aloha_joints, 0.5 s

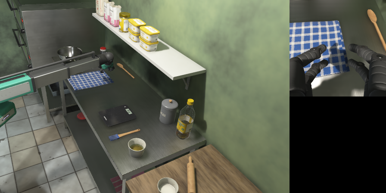R joints -60 200 211 38 -70 13, 423 914 116, -32 59 -74, 79 60 14, 44, tips 19 -30 147, 18 30 147, -18 30 147, -18 -30 147. Torso joints 868. Camera 1059 -688 1039, -15 81 -56, 97 24 9
[-1.041, 0.200, 0.211, 0.657, -1.214, 0.220, 0.35, 0.019, -0.030, 0.147, 0.018, 0.030, 0.147, -0.018, 0.030, 0.147, -0.018, -0.030, 0.147, 0.868]

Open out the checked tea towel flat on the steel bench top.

[-1.089, 0.227, 0.237, 0.723, -1.302, 0.205, 0.35, 0.019, -0.030, 0.147, 0.018, 0.030, 0.147, -0.018, 0.030, 0.147, -0.018, -0.030, 0.147, 0.870]
